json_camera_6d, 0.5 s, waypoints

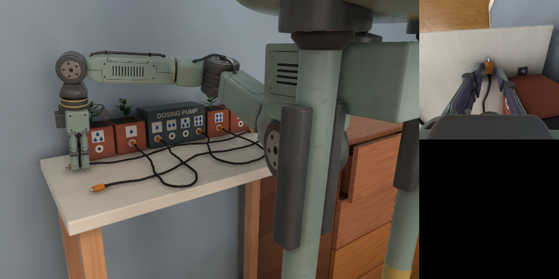R -348 54 862, -9 92 38, -48 -37 79, 30. Base. Camera 315, -1 -96 -28
{"arm": {"position": [-0.348, 0.054, 0.862], "rotation": [-0.872, 0.111, -0.477, -0.481, -0.375, 0.793], "gripper": 0.030}, "base": [0.000, 0.000, 0.000]}

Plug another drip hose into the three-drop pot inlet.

{"arm": {"position": [-0.348, 0.054, 0.861], "rotation": [-0.872, 0.111, -0.477, -0.481, -0.374, 0.793], "gripper": 0.000}, "base": [0.000, 0.000, 0.000]}
